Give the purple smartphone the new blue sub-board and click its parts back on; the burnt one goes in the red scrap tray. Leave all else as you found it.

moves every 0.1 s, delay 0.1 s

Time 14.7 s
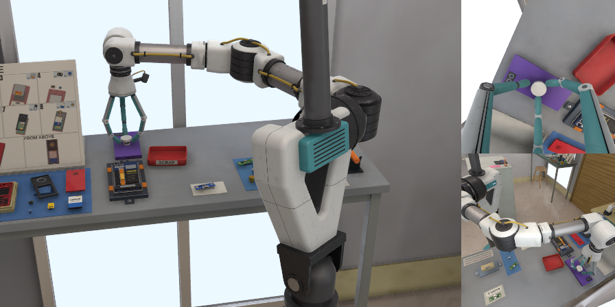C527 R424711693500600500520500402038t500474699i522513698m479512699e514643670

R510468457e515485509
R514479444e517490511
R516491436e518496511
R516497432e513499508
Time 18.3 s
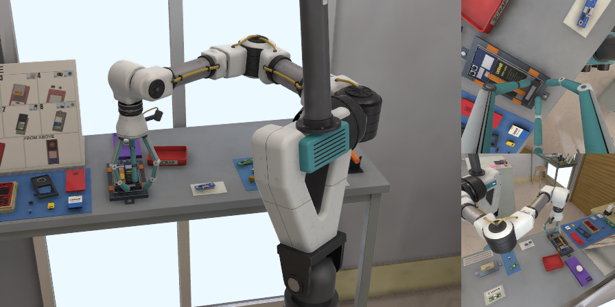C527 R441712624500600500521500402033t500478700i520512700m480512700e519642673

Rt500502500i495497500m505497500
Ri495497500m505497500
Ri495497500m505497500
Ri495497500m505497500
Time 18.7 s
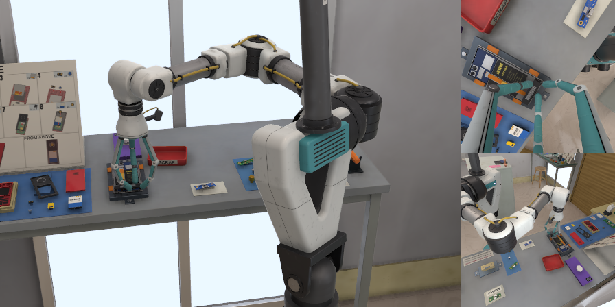C527 R441712625500600500521500402022t500480700i514508700m486508700e519642673

Ri495497500m505497500
Ri495497500m505497500
Ri495497500m505497500
Ri495497500m505497500
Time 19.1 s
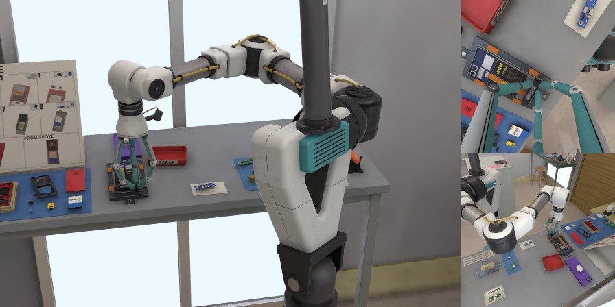C527 R441712625500600500521500402013t500480700i508505700m492505700e519642673

Ri495497500m505497500
R500500499t500507498i493495497m507496497
Rt500519493i479487489m521488489
Rt500529488i466480479m533480479
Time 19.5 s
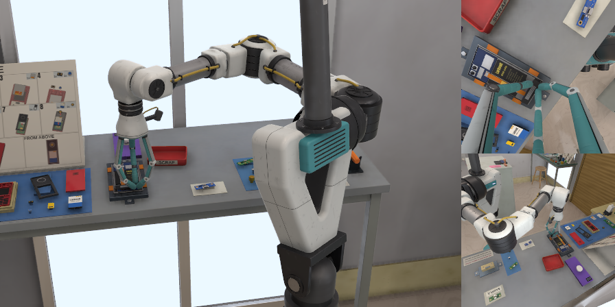C527 R441712624500600500521500402005t500484699i504504700m496504699e519642673

Rt500531487i463478476m536478477
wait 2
R500498499
R500497499
R500496499
R500495499
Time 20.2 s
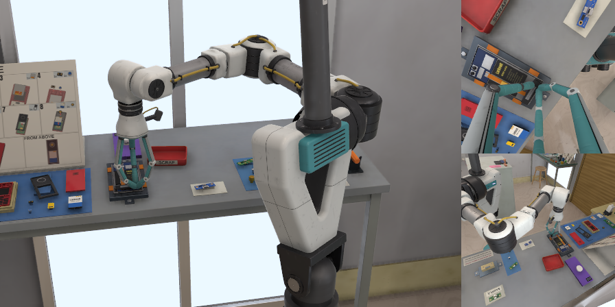C527 R441712625500600500521500402005t500484698i504504699m497504699e519642673

R500494498
R500496498
R500496498
R500495499
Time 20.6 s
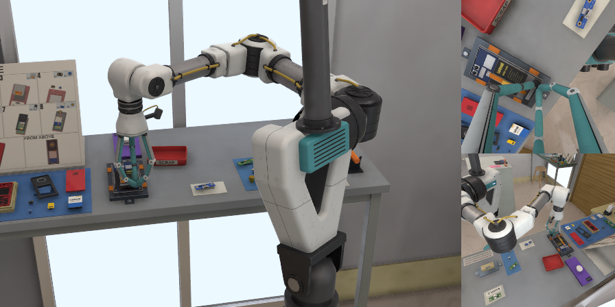C527 R441711624500600500521500402005t500484698i504504699m497504699e519642673

R500493499
R500491499
hold
hold
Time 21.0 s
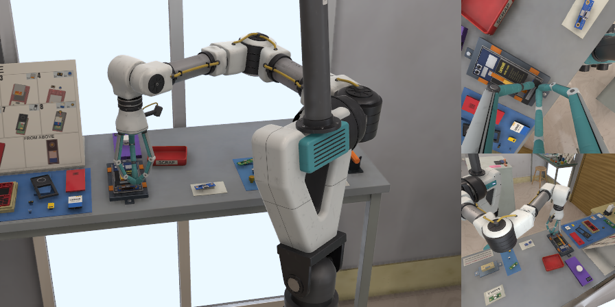C527 R441708625500600500521500402005t500484698i504504699m497504699e519641673

hold
hold
R507492500500493500500t500524491i471481482m528481483
R515486501500485500500t500519493i476484486m523484487
R523485503500479500500t500516495i480487489m519487490
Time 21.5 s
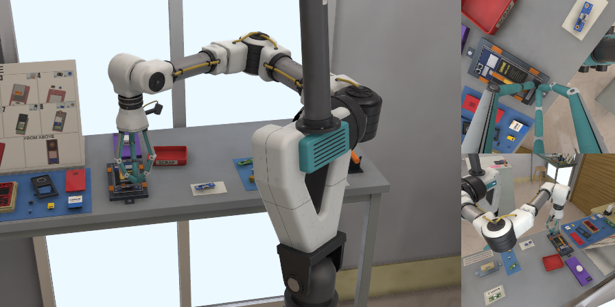C527 R443707625500600500527500404005t500484699i504504699m497504699e520640674

R528489504500476500500t500513496i483488491m516489492
R531494505500476500500t500512496i486490492m514490492
R532498505500476499500t500510497i487491493m512491494
R533501504500476499500i488491494m511492494e526502513
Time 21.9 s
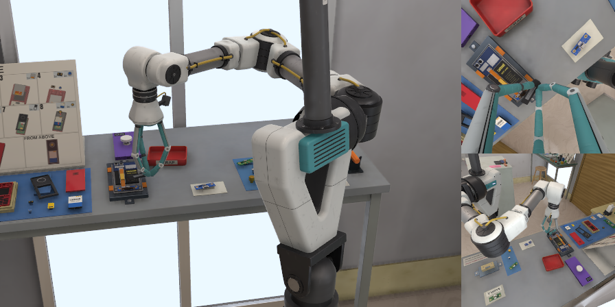C527 R453704627500600500553500415005t500484699i504504699m496504699e528640679

R531504504500476499500t500509498i489492495m510492495
R529510504500476500500m510493495
R525516503500476500500t500508497i490493495
R518522502500479500500
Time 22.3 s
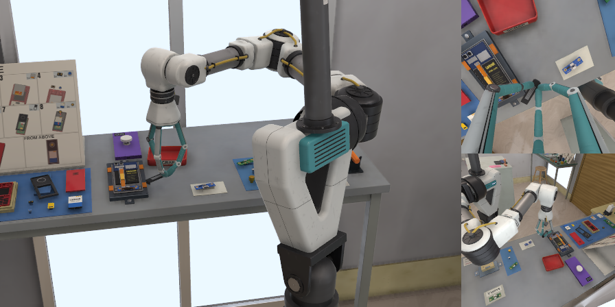C527 R462707629500600500574500433005t500483699i504503699m496503699e536642683

R511524500500483499500m509494496
R505521500t500508498
R502517499500495500500
Ri491494496
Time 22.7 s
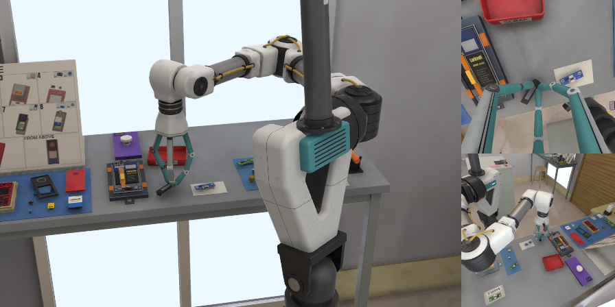C527 R465715629500600499584499445005t500483699i504503699m496503699e538647684

R501504498
hold
hold
hold
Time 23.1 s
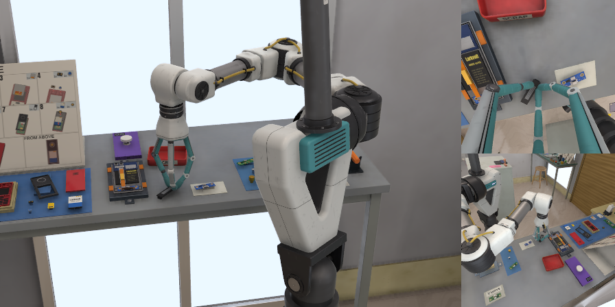C527 R465716629500600499584500445005t500483699i504503699m496503699e539648684

R500498499t500508498m508494496
Rt500505499i497497498m503498498
R500497499t500499500i507503500m493504500
R500497499t500495500i514508500m486507500
R500496499t500494501i514507501m486507501
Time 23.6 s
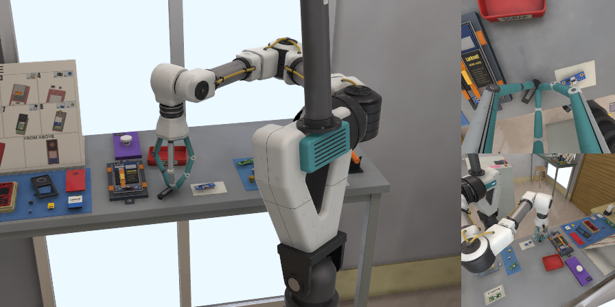C527 R465715629500600499584500445016t500482699i511506699m490507699e539647684

R499494499
R498486499501496500500i503502500
R494479500501491500500
R486476502500486500500
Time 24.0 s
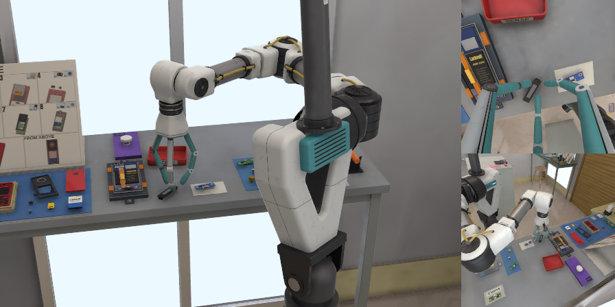C527 R465712630500600500586500448032t500477700i519511699m481511699e538646683

R478478504500482500500
R471484506500479500500e482492492
R467490507500478500500e480495491
R465495508500478500500e479498490
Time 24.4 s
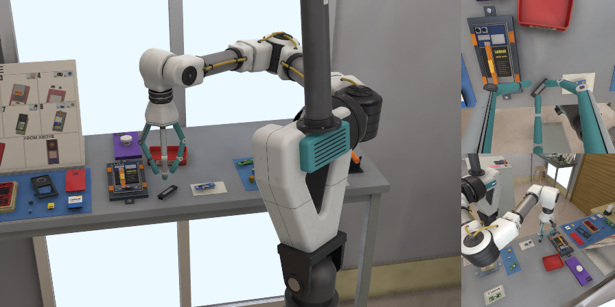C527 R456706632500600500595499469032t500477700i519511699m481511699e532642681

R464497509500478500500
R464498509500478501500
R464499508501478501500
R464499508501478501500
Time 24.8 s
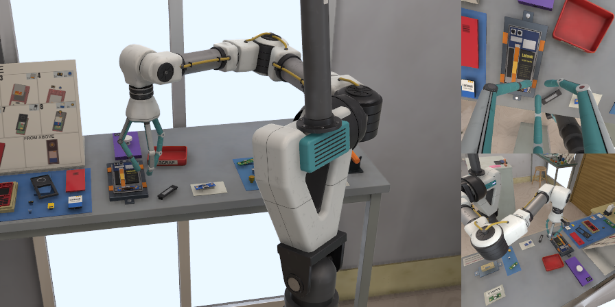C527 R443706635501600500600499497032t500477700i519511699m481511699e525643677

R465500508501479501500
R468503507500482501500
R473505506500485500500
R483504503
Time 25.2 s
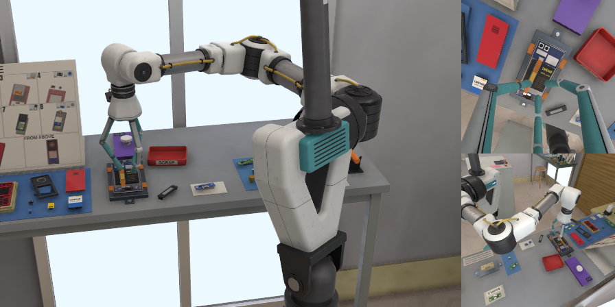C527 R433707638501600499599500516032t500477700i519511699m481511699e517644672

R491502501
R497500500501498501500
hold
hold
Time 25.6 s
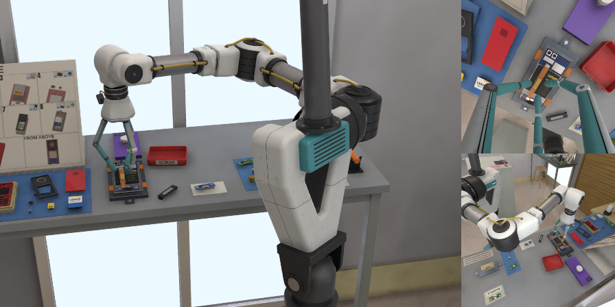C527 R431707638500600500598500520032t500477700i519511699m481511699e516644671

hold
R501505498
R500511498
R500514498
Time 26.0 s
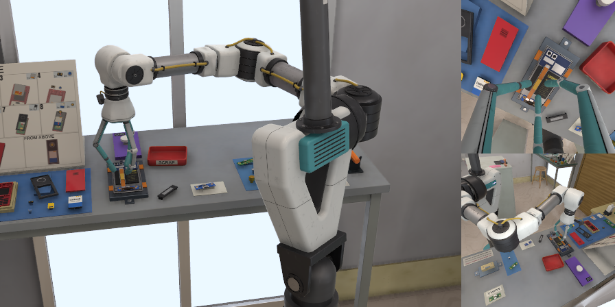C527 R431709638500600500598500521032t500477700i519511699m481511699e516645671

R500512498
hold
hold
hold
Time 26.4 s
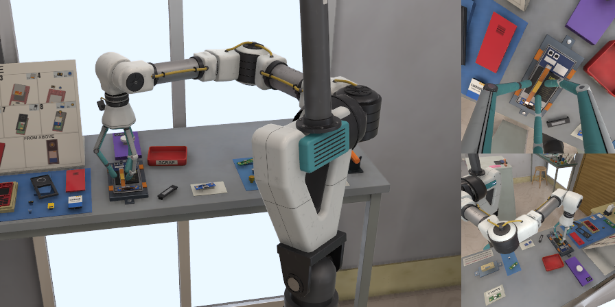C527 R431712638500600500598500520032t500477700i519511699m481511699e516647672

hold
Rt500504500i498499500m502499500
Rt500506500i496497500m504498500
Rt500506500m504498500
Rt500506500i496498500m504498500
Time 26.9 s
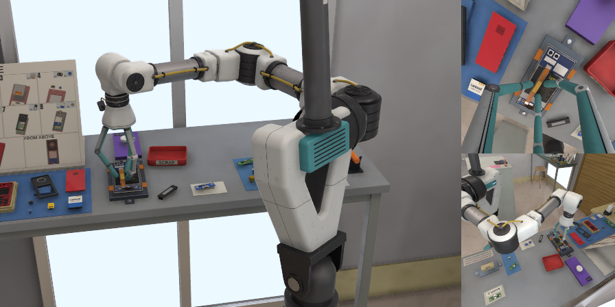C527 R431712638500600500598500520022t500484700i516509699m484509699e516647672

Rt500506500i496498500m504498500
Rt500506500i496498500m504498500
Rt500506500i496498500m504498500
Rt500501499i496498500m504498500
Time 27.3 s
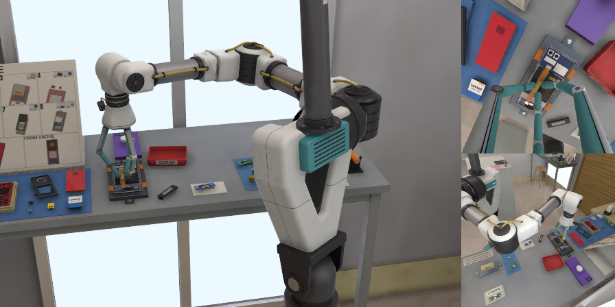C527 R431712638500600500598500520012t500489700i511507699m489507699e516647672

Rt500500499i496498500m504498500
Ri496497500m504497500
R500500499i496497500m504497500
Ri496497500m505497500
Ri495497500m501499500
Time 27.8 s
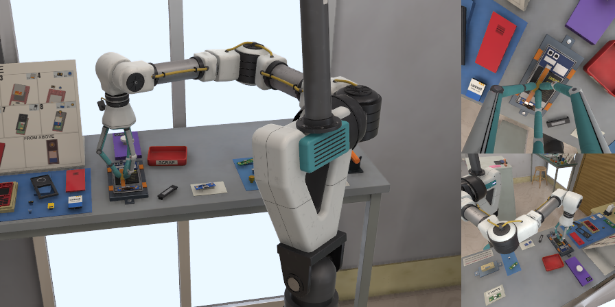C527 R431712638500600500598500520007t500488699i508505700m492505700e516647672

Rt500501500i497498499m503498499
Rt500513495i483489491m517489491
Rt500525489i469481482m532481482
Rt500531485i461476474m540476474
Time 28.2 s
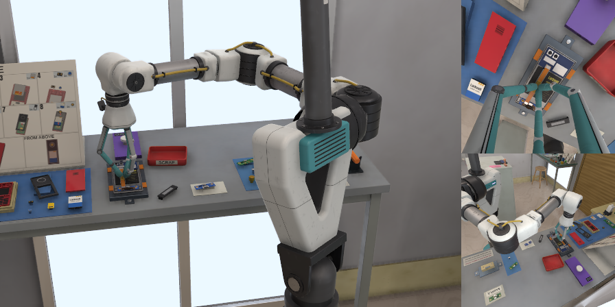C527 R431712638500600500598500520000t500492698i504505699m496505699e516647672

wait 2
R500498498
R500496498
hold
R500495498
R500494498
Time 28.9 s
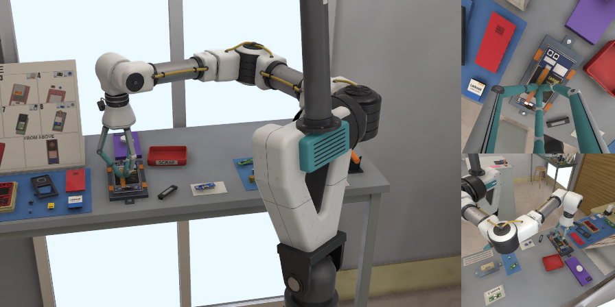C527 R431712638500600500598500520000t500492698i504505699m497505699e516647671

R500493498e501495501
R500491498
R500493499
R500494500
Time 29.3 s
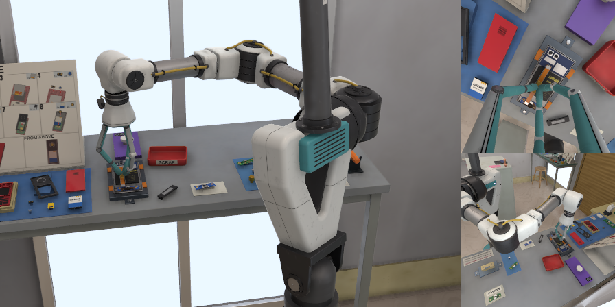C527 R431710638500600500598500520000t500492698i504505699m497505699e516645672

R500492499
R501493498
hold
hold
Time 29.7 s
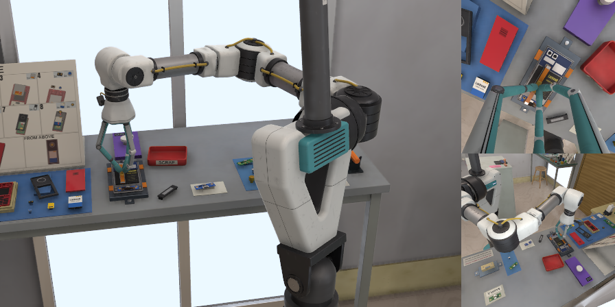C527 R431708638500600500598500520000t500492698i504505699m497505699e516644672

hold
R508494501500506500500t500523490i469480482m530480482
R517489504500513500500t500518492i475483486m524483486
R527488507500518500500t500515494i480486489m520485489
R532491508500521500500t500512495i483488491m517488491
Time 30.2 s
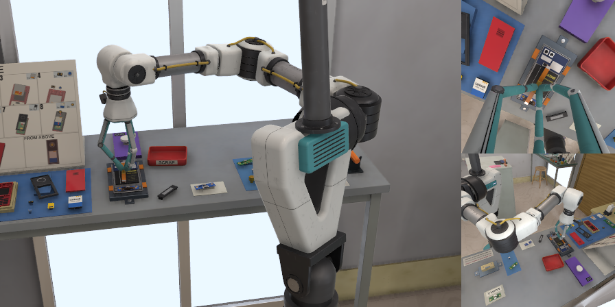C527 R434707639500600500599500512000t500492698i504505699m497505699e520643674

R535495508500521500500t500510497i485489493m514489493
R535498508500522500500t500509497i487490494m513490494
R536500508500522499500t500508497i488491494m512491494e533499516
R535501508500522499500t500508497i489492495m511492495e533499515
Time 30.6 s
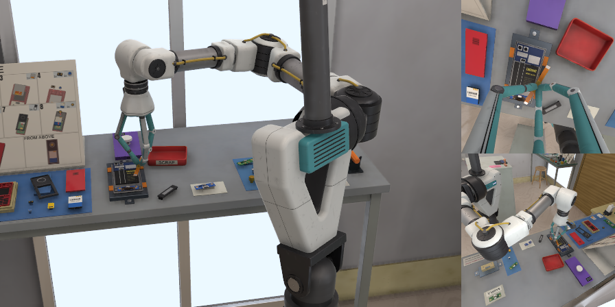C527 R445705642499600500599501487000t500491698i504504699m496504699e531643680

R535503509500522499500i490493495m510493495e533500514
R534506508500521500500t500508498
R531512508500521500500t500507498m509494496
R528517506500521500500i491494496
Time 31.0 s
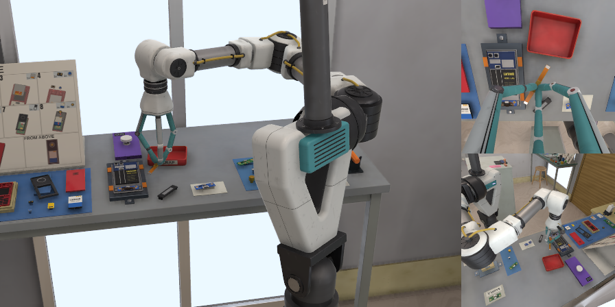C527 R457707646499600500593501463000t500490699i504503699m496503699e541644685

R520521504500517499500
R512522502500512499500
R505519500500507499500
R501514499
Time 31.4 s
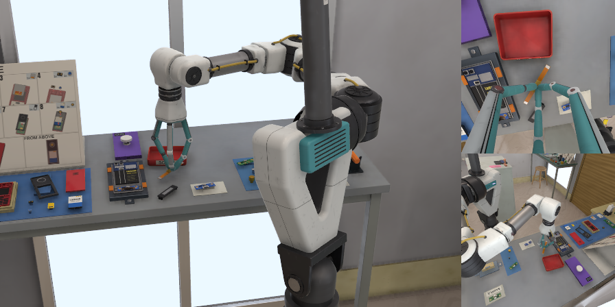C527 R464714648500600500584500446000t500490699i504503699m496503699e546648686

R500508498
hold
hold
hold
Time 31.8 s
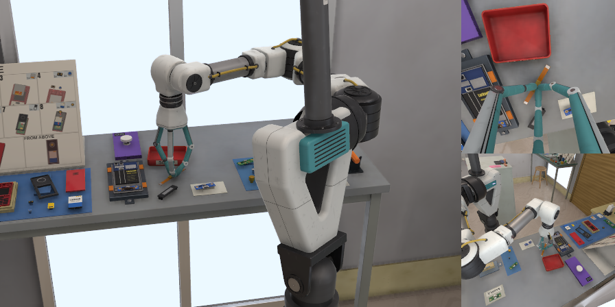C527 R464717648500600500583500444000t500490699i504503699m496503699e546649686

Rt500507498i492495496m508495496
R500498499t500502499i497498498m503498498
R500497499t500494500i507503500m493503500
R500496499t500489501i513507501m487507501
R500495499t500489501i513508501m487508501
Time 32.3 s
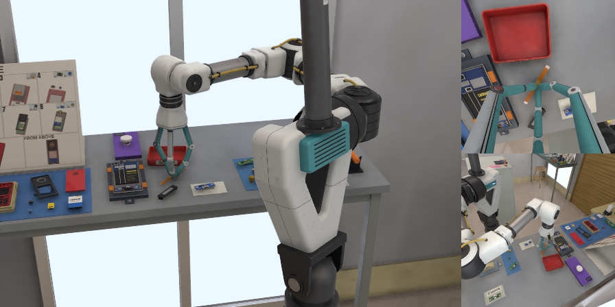C527 R464717648500600500583500445007t500487699i508504699m493504698e546649686

R500493498
R499486497500504500500
R496478495499508500500
R490475490499514500500
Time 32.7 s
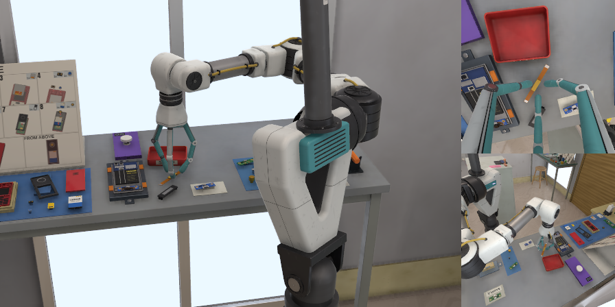C527 R463714647500600500582500443030t500479699i519511699m482511699e546647686

R483476485499518499500e480485493
R477482480499521499500e473487490
R473487476499522499500e469490488
R471493474499522499500e468495487
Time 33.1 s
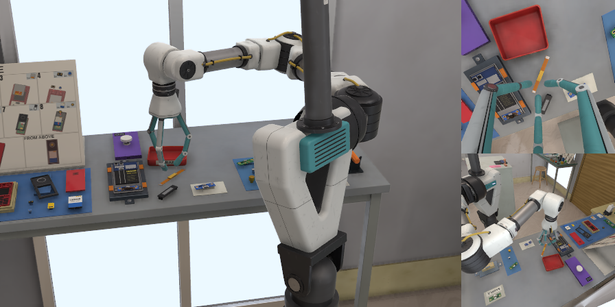C527 R458707643501600498568498427030t500479699i519511699m481511699e538642683

R470496473499522499500e468497486
R470498473499522499500e469498485
R470499473499522500500e469499484
R471500473499522500500e471500484
